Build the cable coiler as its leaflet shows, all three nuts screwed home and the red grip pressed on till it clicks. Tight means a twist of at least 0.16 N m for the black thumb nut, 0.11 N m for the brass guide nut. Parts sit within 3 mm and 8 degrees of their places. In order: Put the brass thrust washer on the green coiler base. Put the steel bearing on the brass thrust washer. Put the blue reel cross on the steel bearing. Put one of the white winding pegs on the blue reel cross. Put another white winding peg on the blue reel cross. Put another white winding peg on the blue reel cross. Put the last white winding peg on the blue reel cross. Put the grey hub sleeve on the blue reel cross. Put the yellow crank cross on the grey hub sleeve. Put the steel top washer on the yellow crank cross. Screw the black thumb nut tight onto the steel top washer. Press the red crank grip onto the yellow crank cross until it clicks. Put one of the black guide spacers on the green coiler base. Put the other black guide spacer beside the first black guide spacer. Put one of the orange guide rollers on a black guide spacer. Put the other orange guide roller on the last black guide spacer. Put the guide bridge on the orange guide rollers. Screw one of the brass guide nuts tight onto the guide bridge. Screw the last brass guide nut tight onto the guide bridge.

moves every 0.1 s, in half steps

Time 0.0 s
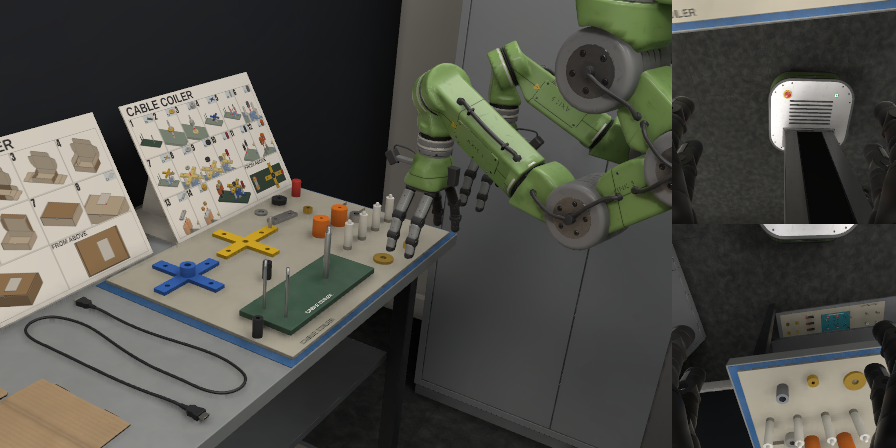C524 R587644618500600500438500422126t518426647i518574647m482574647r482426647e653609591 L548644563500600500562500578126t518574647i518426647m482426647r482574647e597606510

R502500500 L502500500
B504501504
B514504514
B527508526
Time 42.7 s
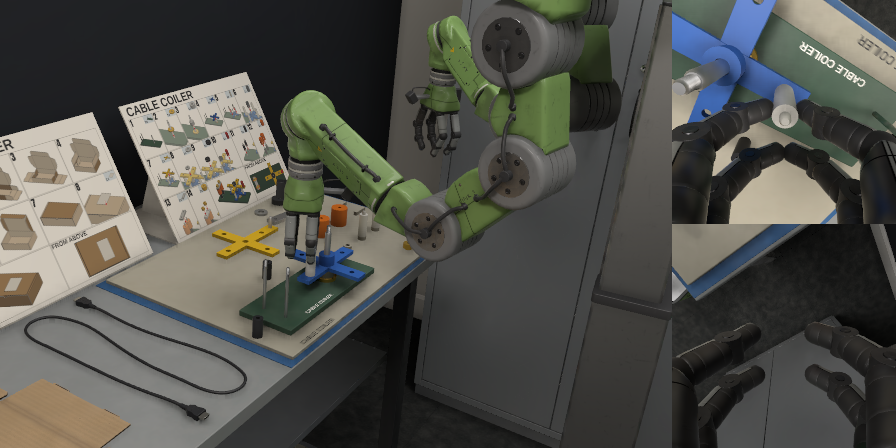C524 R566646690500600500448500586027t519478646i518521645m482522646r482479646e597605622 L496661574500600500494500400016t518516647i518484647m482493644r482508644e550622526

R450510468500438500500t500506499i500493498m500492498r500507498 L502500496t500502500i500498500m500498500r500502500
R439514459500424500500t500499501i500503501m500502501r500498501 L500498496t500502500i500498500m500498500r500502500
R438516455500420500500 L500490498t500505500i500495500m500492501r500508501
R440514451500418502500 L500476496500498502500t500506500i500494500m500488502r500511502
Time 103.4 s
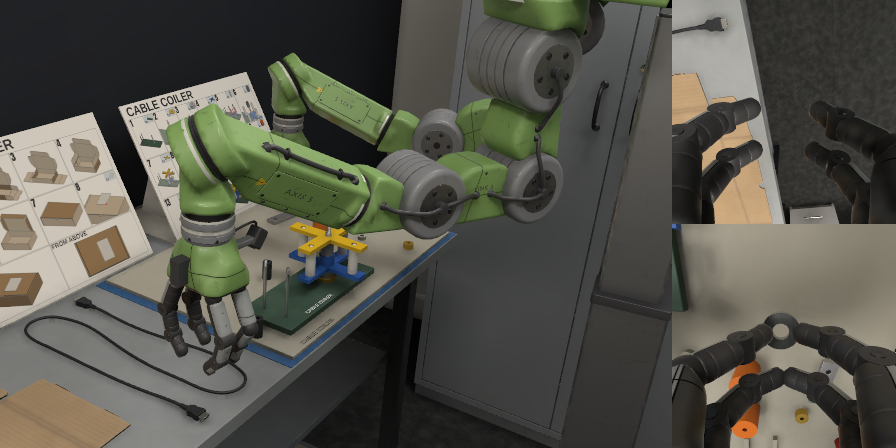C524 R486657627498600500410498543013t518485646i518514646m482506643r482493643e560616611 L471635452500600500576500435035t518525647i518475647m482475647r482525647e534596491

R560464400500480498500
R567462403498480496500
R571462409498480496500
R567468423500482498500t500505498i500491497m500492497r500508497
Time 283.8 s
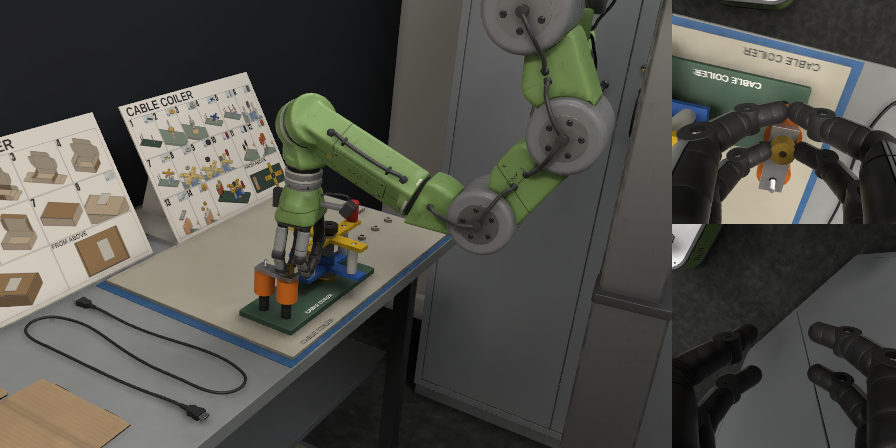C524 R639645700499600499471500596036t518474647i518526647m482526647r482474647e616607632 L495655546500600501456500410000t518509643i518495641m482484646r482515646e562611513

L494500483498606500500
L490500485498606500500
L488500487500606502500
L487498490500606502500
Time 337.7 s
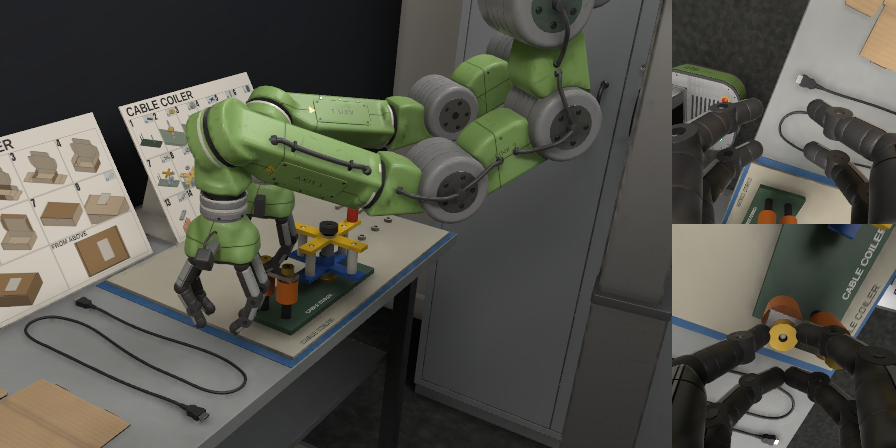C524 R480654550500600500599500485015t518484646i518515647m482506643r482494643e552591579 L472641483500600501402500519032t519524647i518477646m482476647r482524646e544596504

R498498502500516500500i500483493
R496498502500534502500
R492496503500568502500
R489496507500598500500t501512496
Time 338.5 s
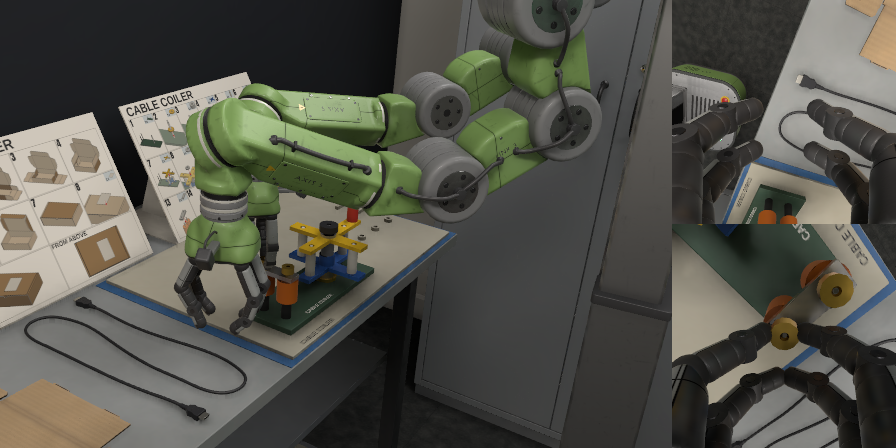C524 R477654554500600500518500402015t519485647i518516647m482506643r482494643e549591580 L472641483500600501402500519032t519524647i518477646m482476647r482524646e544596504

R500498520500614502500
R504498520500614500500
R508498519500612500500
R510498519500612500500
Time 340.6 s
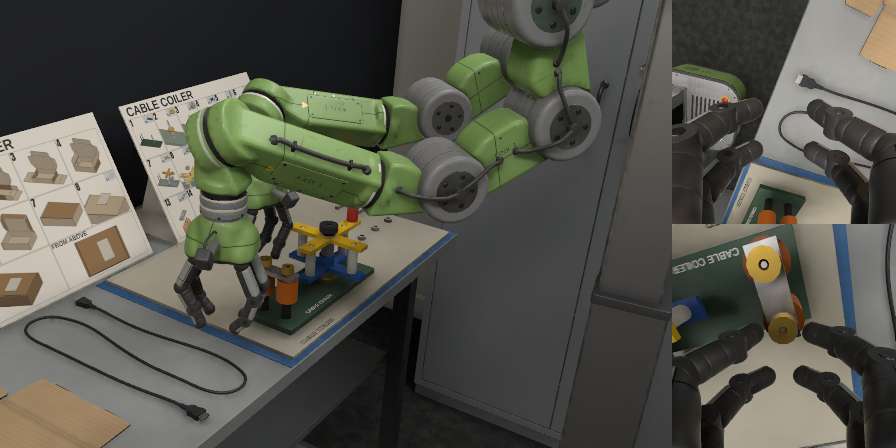C524 R477654557500600500437500422028t519478647i518522646m482516645r482484645e551594583 L472641483500600501402500519032t519524647i518477646m482476647r482524646e544596504

R496500486500386500500m500506502r500494502
R498496484498384502500i500499500
R502498484498384502500m500502501
R508502483500386500500r500499500
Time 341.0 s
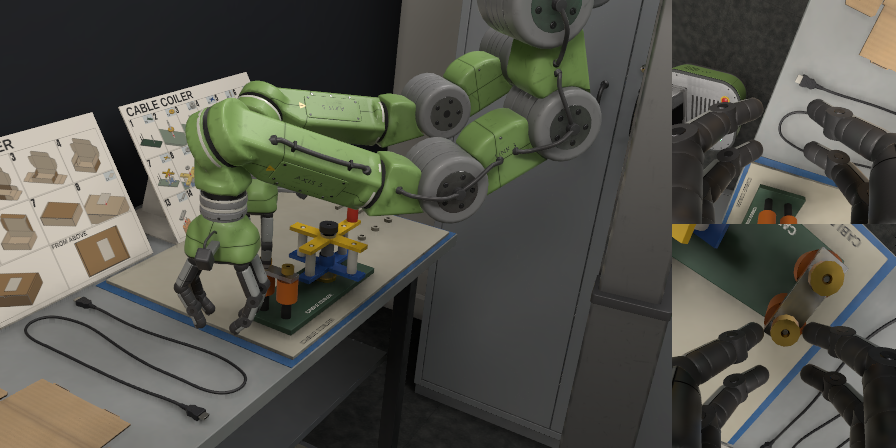C524 R476654554500600499520500402027t519478647i518521646m482521647r482480647e549591581 L472641483500600501402500519032t519524647i518477646m482476647r482524646e544596504

R510504485502394500500r500499500
R507502493500436500500
R504500500500478500500
hold
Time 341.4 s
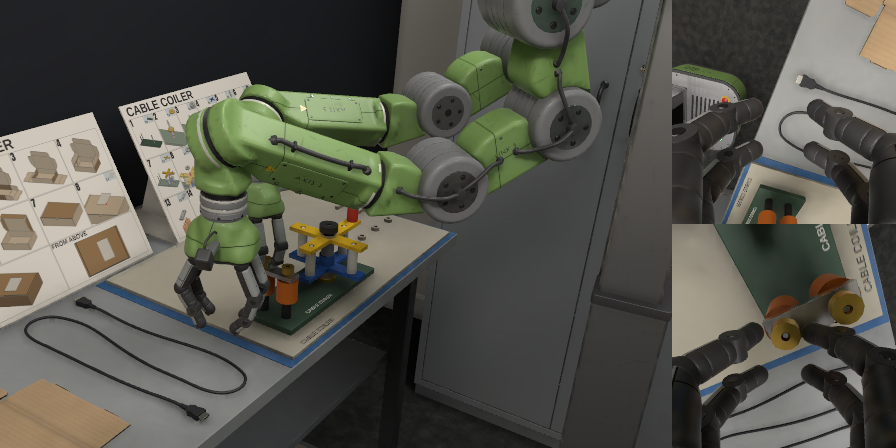C524 R477655552500600500557500418027t519478647i518521646m482521647r482479647e549591580 L472641483500600501402500519032t519524647i518477646m482476647r482524646e544596504

hold
R504496500t499504499i500498500m500497500r500503500
Rt499506499i500492500m500495500r500509500
Rt500506500i500490501m500495500r500505500
Rt500505500i500496500m500494500r500505500
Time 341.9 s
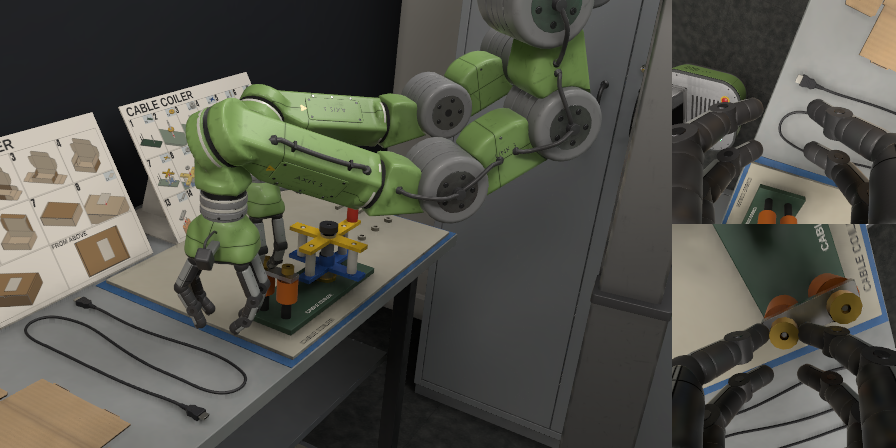C524 R477654552500600500556500417018t518483647i518517647m482517647r482485647e550591580 L472641483500600501402500519032t519524647i518477646m482476647r482524646e544596504

Rt501500500i500501500m500494500r500504500
Rt500502499i500495498m500498499r500502499
R502500502500502500500t500506498i500488496m500494497r500507497
R502498502500504500500t500511496i500482493m500489494r500512494
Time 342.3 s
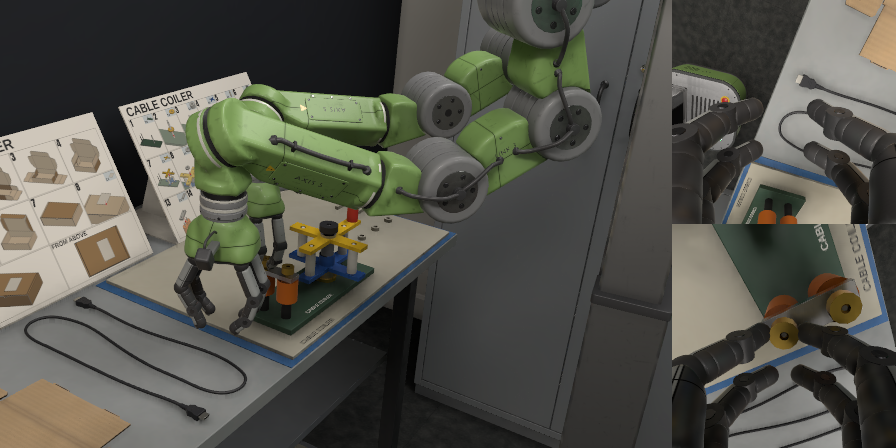C524 R477654552500600500556500417017t519484647i518517647m482512646r482488646e549590580 L472641483500600501402500519032t519524647i518477646m482476647r482524646e544596504

R500498504500516502500t500512495i500480492m500487494r500514494
R499498508498536502500
R497498512498568500500t500512495i500480492
R498498516500598500500r500507497
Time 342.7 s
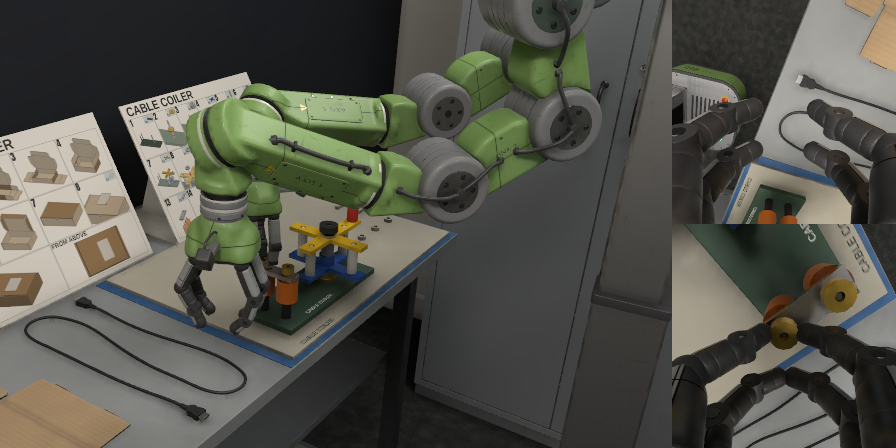C524 R477654553500600500529500404015t519485646i518516647m482507643r482495643e549591580 L472641483500600501402500519032t519524647i518477646m482476647r482524646e544596504

R500498520500612500500
R505498522500614500500
R508498519500614500500
R512498519500614500500
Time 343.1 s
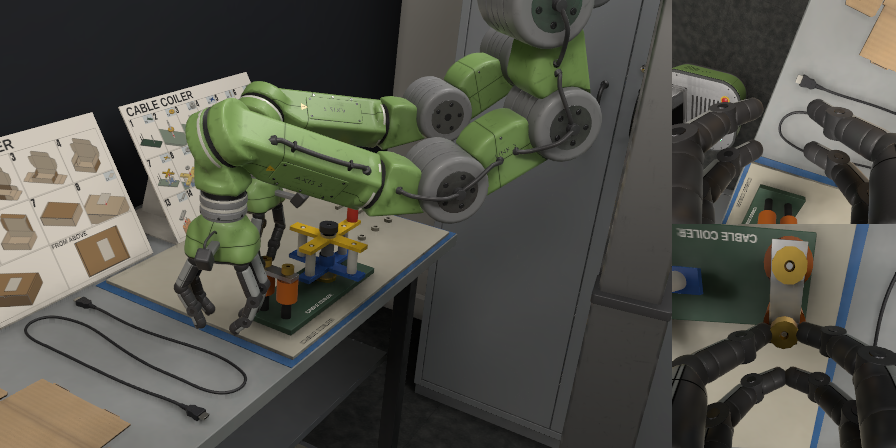C524 R477654557500600500447500415015t519485646i518516647m482507643r482495643e551593582 L472641483500600501402500519032t519524647i518477646m482476647r482524646e544596504

R514498516500614500500
R518500512500614500500
R519498508500614500500
R519498504500606500500
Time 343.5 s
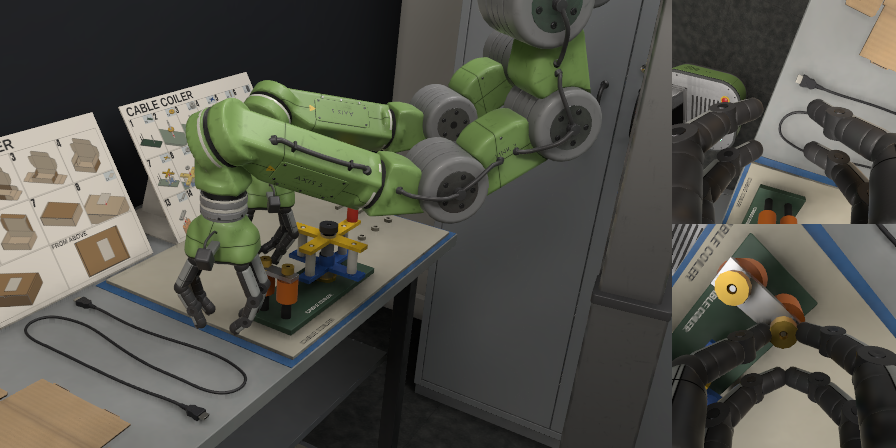C524 R480654559500600500401500486015t519485646i518515647m482507643r482495643e554597584 L472641483500600501402500519032t519524647i518477646m482476647r482524646e544596504

R512500503500566500500
R506498501500524500500
hold
hold
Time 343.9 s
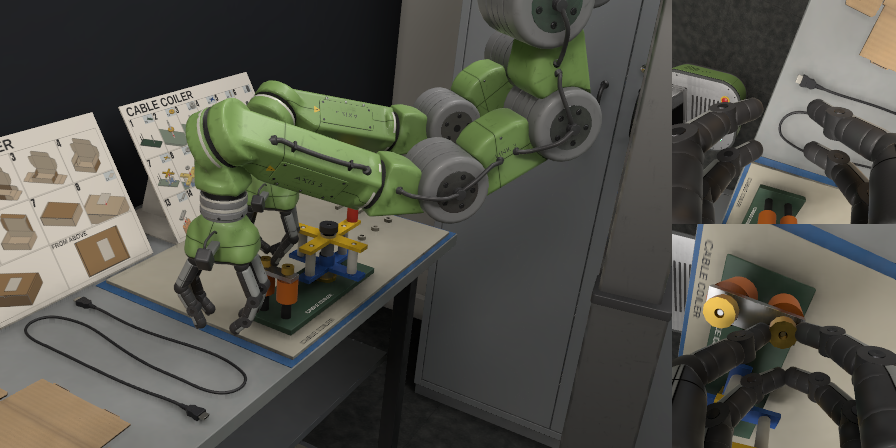C524 R482654559500600500401500516015t519484646i518515647m482507643r482495643e555598584 L472641483500600501402500519032t519524647i518477646m482476647r482524646e544596504

R502498502500498500500t500509497i500486495m500494498r500505498
R502498502500496500500t500503499i500495498m500498499r500502499
R500496504500484500500t500499500i500501500m500501500r500499500
R498494502500466500500i500501500m500501500r500499500
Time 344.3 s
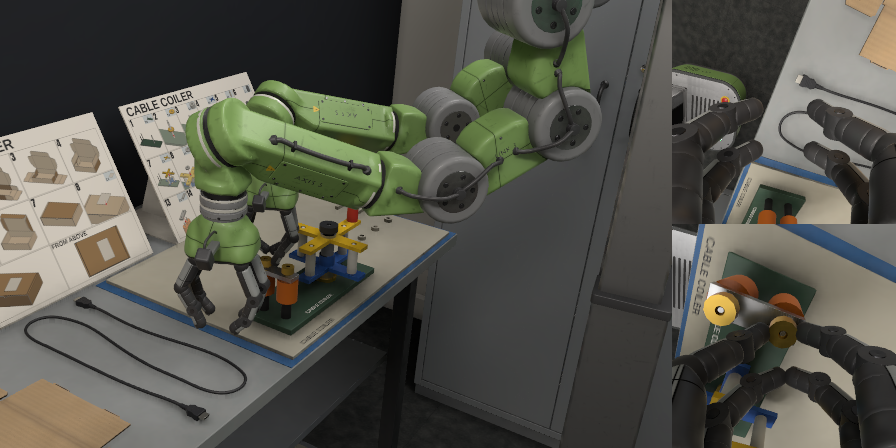C524 R481654559500600500401500510017t519483647i518516647m482507643r482494643e555598584 L472641483500600501402500519032t519524647i518477646m482476647r482524646e544596504

R492494501500438500500t500498500i500502500m500502500r500498500
R488496499500412500500t500498500i500502500m500502500r500498500
R488498497500402500500t500495500i500505500m500507501r500492501
R489498493500400500500m500509502r500489502
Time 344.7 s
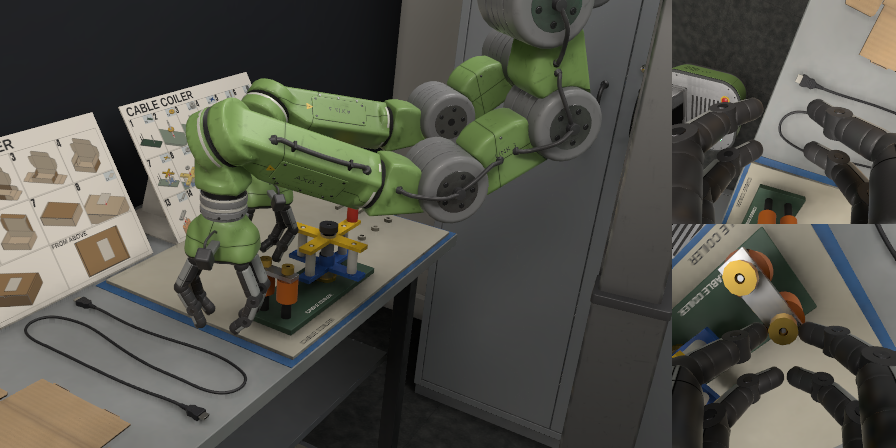C524 R479654559500600500412500453023t519480647i518519647m482510644r482491644e552595583 L472641483500600501402500519032t519524647i518477646m482476647r482524646e544596504

R491498489500400502500t500499499i500502499m500509502r500490502
R495498489500400502500t500501500m500507502r500493502
R498500486500400500500
R500502486500408500500m500503501r500497501
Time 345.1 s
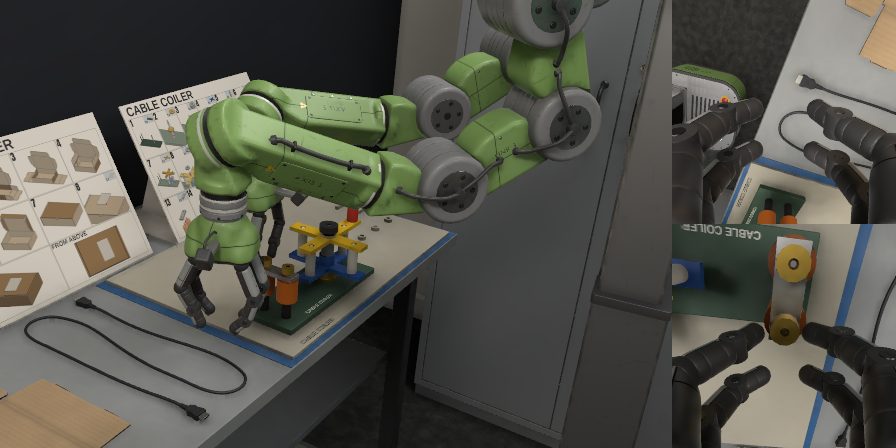C524 R477654556500600500469500405027t519479647i518521646m482520646r482481646e550592582 L472641483500600501402500519032t519524647i518477646m482476647r482524646e544596504

R501502492500444500500
R504500500500480500500
hold
hold
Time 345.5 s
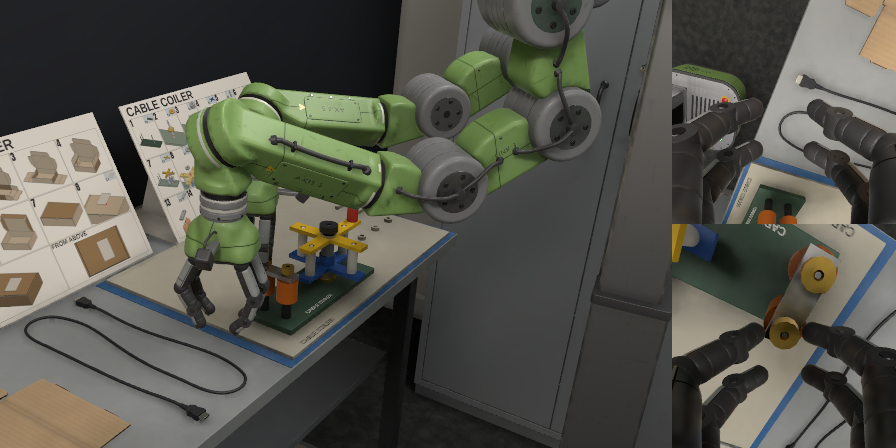C524 R477654555500600500495500400026t519479647i518521646m482521646r482479646e549592581 L472641483500600501402500519032t519524647i518477646m482476647r482524646e544596504

R502498502t500504500i500498500m500497500r500503500
Rt500506500i500492500m500492500r500508500
R502498500500502500500t500506500i500490500m500493500r500507500
Rt500506500i500495500
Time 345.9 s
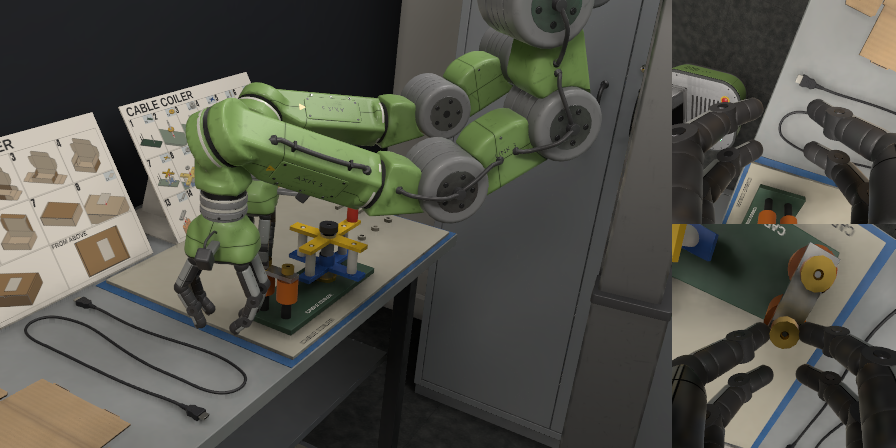C524 R476654555500600500494500400018t519483647i518517647m482516647r482485647e549591581 L472641483500600501402500519032t519524647i518477646m482476647r482524646e544596504

Rt500502499i500498499m500499499r500501499
Rt499511495i500486494m500487495r500513495
Rt499520490i500473486m500475487r500525487
R502498502498502502500t500525487i500465480m500469482r500531482
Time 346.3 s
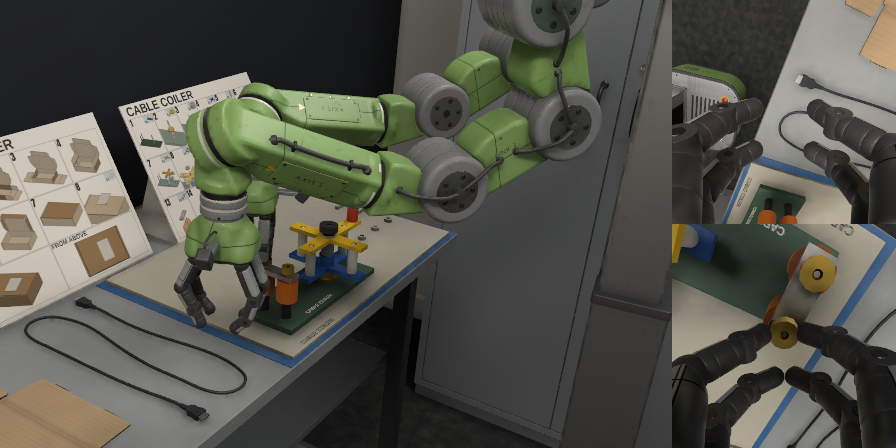C524 R476655555500600500494500400015t518485646i518516646m482506643r482494643e549591581 L472641483500600501402500519032t519524647i518477646m482476647r482524646e544596504

R502498502m500476485r500524485
R502498502500504500500t500525487i500465481
R503498506500524500500
R503498510500546500500
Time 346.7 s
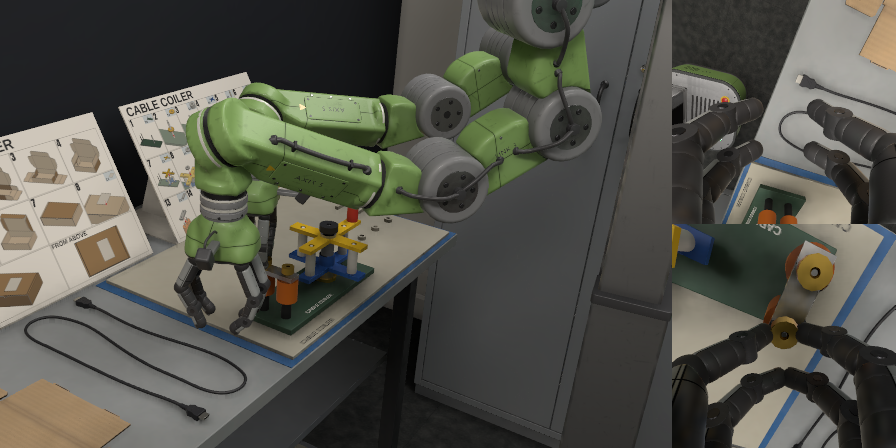C524 R476655555500600500485500401014t518486646i518516646m482505642r482495642e550592581 L472641483500600501402500519032t519524647i518477646m482476647r482524646e544596504

R505498509500554500500
R505498509500556500500
R507498509500556500500
R507496509500556500500
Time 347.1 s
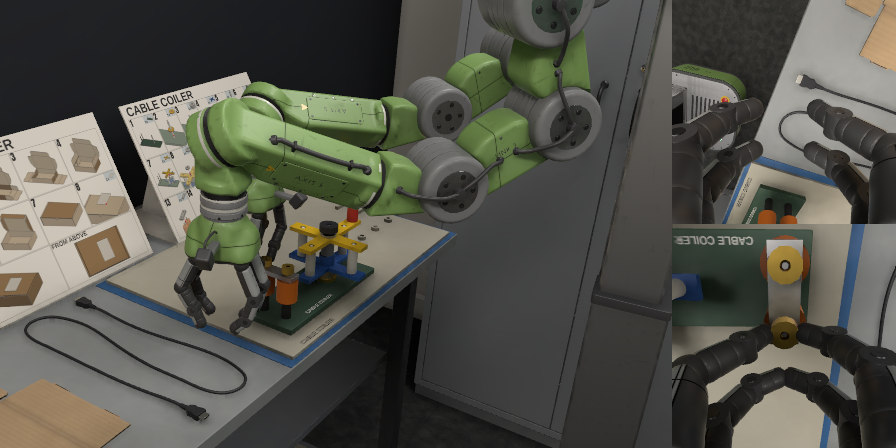C524 R477655557500600500446500416014t518486646i518516646m482505642r482495642e551593582 L472641483500600501402500519032t519524647i518477646m482476647r482524646e544596504

R507498509500554500500
R507498507500556500500
R509496507500556500500
R509498507500556500500
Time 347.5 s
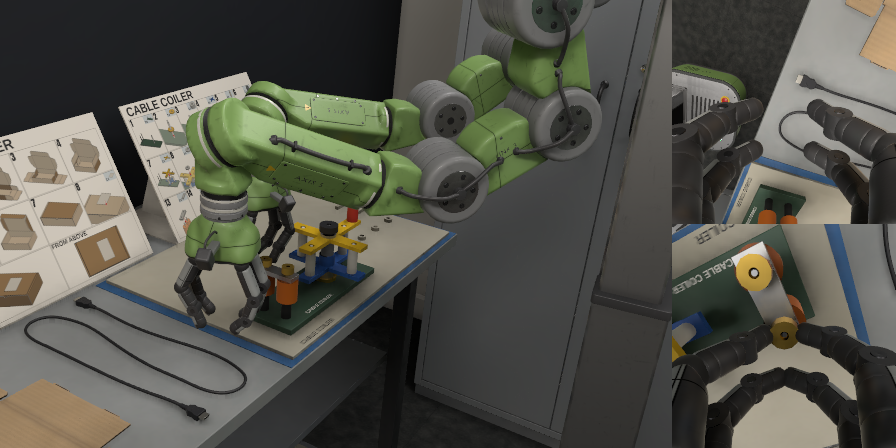C524 R479655558500600500416500445014t517486646i518516646m482505642r482495642e552595583 L472641483500600501402500519032t519524647i518477646m482476647r482524646e544596504

R509498507500556500500
R511498505500556500500
R510498503500556500500
R510498503500554500500
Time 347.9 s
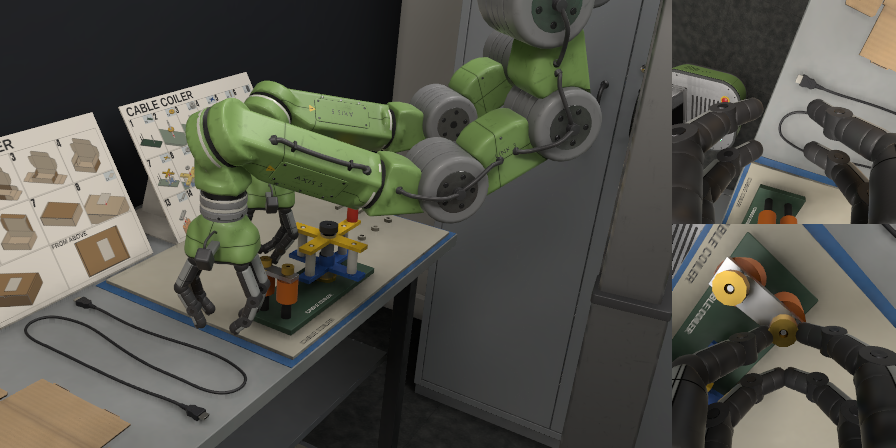C524 R480655559500600500401500485013t517486646i518515646m482505642r482495642e554597584 L472641483500600501402500519032t519524647i518477646m482476647r482524646e544596504

R510498497498534500500i499466481
Ri498468481
Ri498468482
Ri498468482
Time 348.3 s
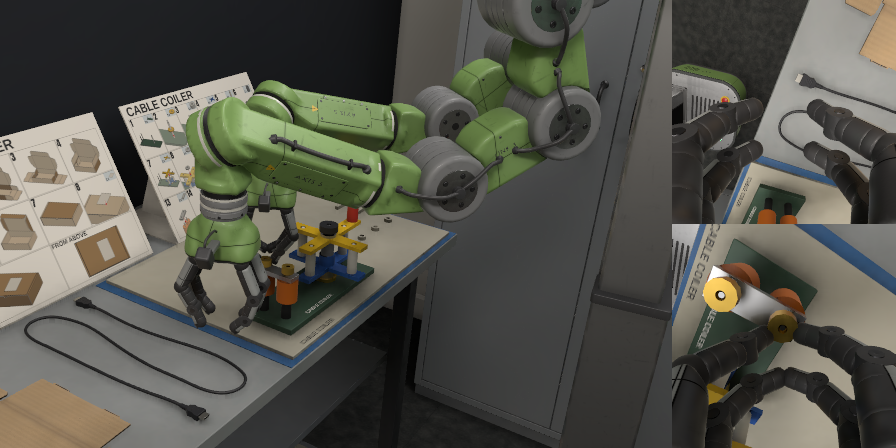C524 R481655560500600500400500500011t517486646i518514646m482505642r482495642e554598584 L472641483500600500402500519032t519524647i518477646m482476647r482524646e544596504

Rt501519491i498475487m500482490r500518490
Rt501506498i499491497m500493497r500506497
Rt500499500i500501500m500501500r500499500
Rt500499500m500501500r500499500
Rt500499500i500501500m500502500r500499500
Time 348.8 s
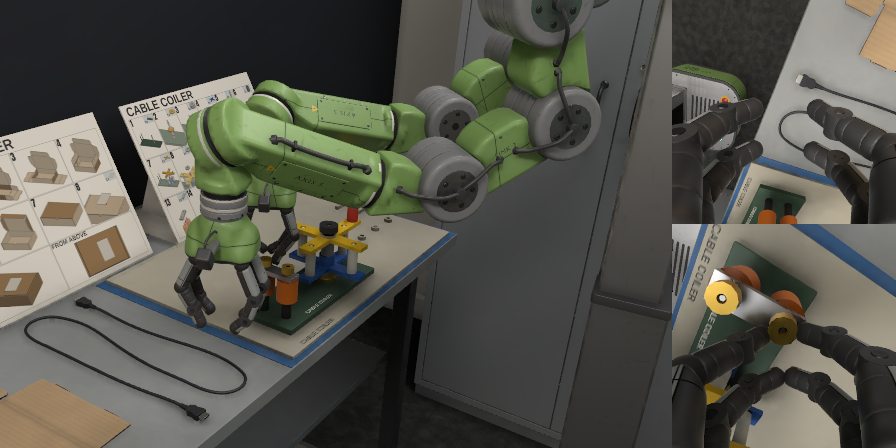C524 R481655559500600500400500500017t517483647i518517647m482507643r482493643e554597584 L472641483500600501402500519032t519524647i518477646m482476647r482524646e544596504

Rt500499500i500501500m500502500r500498500
R502496500t501496500i500504500m500507501r500493501
R504488502t501492499i500508499m500512502r500488502
R506478503t502492499m500513502r500487502
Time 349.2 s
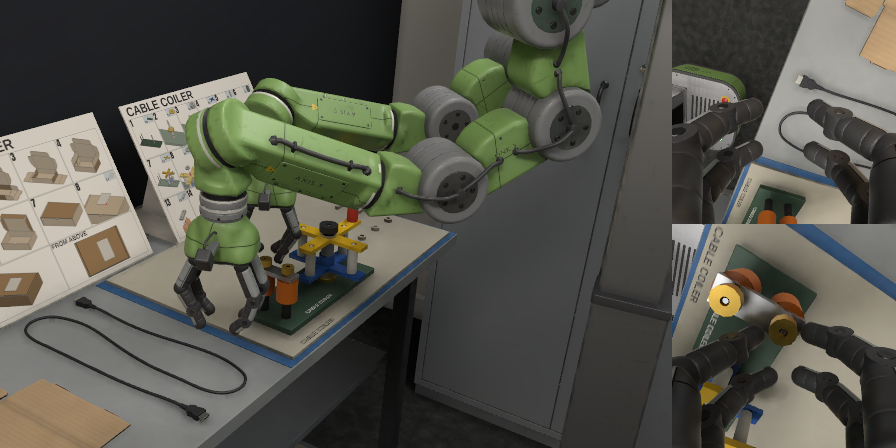C524 R481653559500600500400500499029t518477646i518522646m482516645r482485644e554597584 L472641483500600501402500519032t519524647i518477646m482476647r482524646e544596504

R517462506t501497500i500504500m500510502r500490502
R528446511
R548438516m500503501r500497501
R567440522t500501500
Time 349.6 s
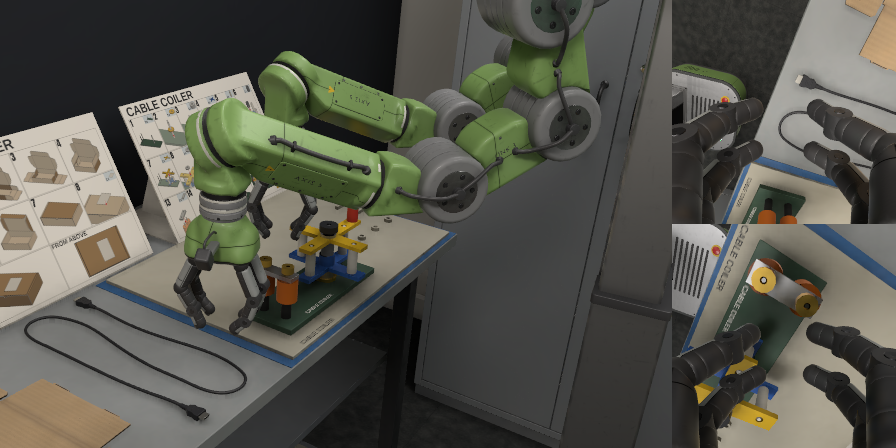C524 R489641562499600499400499499033t518476647i518524646m482523646r482477646e559599585 L472641483500600501402500519032t519524647i518477646m482476647r482524646e544595504

R569448522
R557460519
R540472513e525482509 Le498502500
R525484509
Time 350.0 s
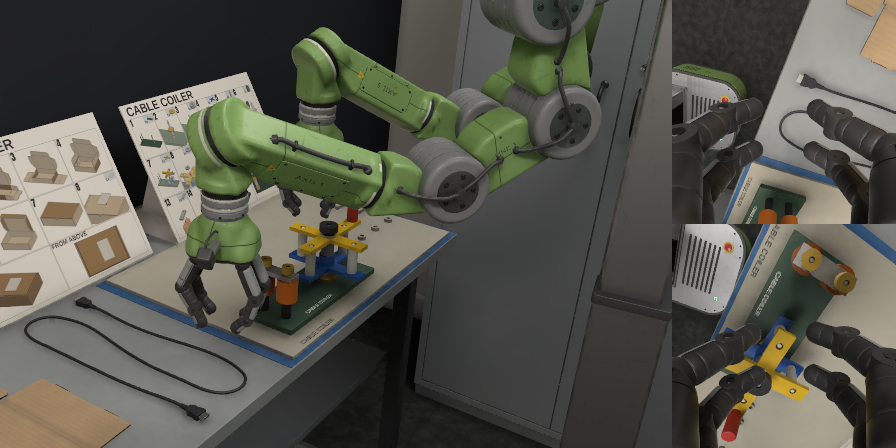C524 R499633565499600499400499499032t518476647i518524646m482523646r482477646e568599588 L472641483500600501402500519032t519524647i518477646m482476647r482524646e544596504

R513494505
hold
R502498500
hold
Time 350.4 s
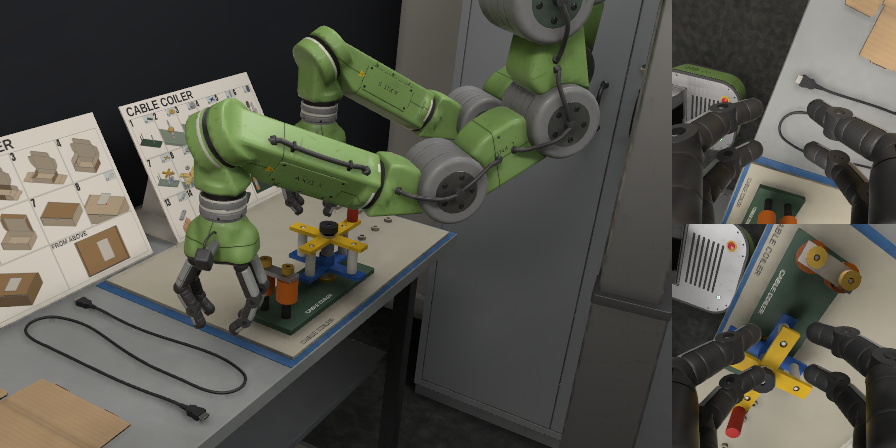C524 R500633565500600500400500499032t518476647i518524646m482523646r482477646e569598589 L472641483500600501402500519032t519524647i518477646m482476647r482524646e544596504

hold
hold
hold
hold
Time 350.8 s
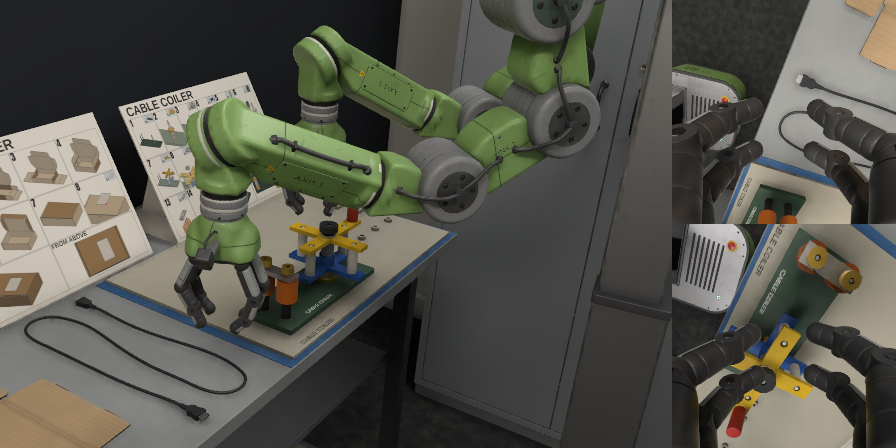C524 R500633565500600500400500499032t518476647i518524646m482523646r482477646e569598589 L472641483500600501402500519032t519524647i518477646m482476647r482524646e544596504

hold
hold
hold
hold
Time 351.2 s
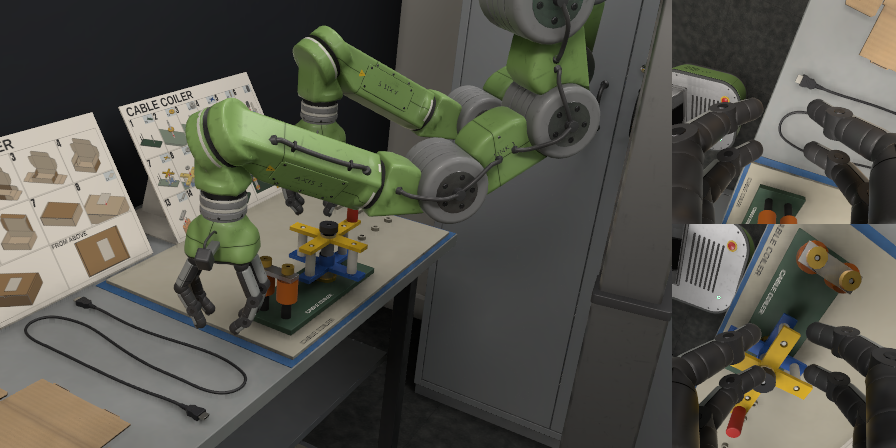C524 R500633565500600500400500499032t518476647i518524646m482523646r482477646e568598589 L472641483500600501402500519032t519524647i518477646m482476647r482524646e544596504

done
